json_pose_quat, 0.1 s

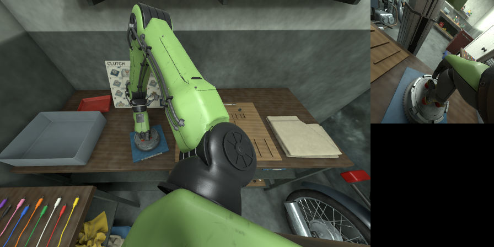R 389 -304 94, -2 4 -100, -52 85 4, 5, tips 17 33 106, 18 62 108, 6 43 74, -10 40 66. Base. Head -66 52. Camera 81 -68 634, 25 -56 -79, -91 -41 0
{"arm": {"position": [0.389, -0.304, 0.094], "rotation": [0.006, 0.272, -0.962, -0.020], "gripper": 0.005, "thumb": [0.017, 0.033, 0.106], "index": [0.018, 0.062, 0.108], "middle": [0.006, 0.043, 0.074], "ring": [-0.010, 0.040, 0.066]}, "base": [0.000, 0.000, 0.000], "head": [-1.153, 0.909]}

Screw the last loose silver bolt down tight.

{"arm": {"position": [0.389, -0.305, 0.094], "rotation": [0.006, 0.270, -0.963, -0.020], "gripper": 0.001, "thumb": [0.017, 0.037, 0.106], "index": [0.019, 0.057, 0.107], "middle": [0.006, 0.044, 0.074], "ring": [-0.010, 0.040, 0.065]}}
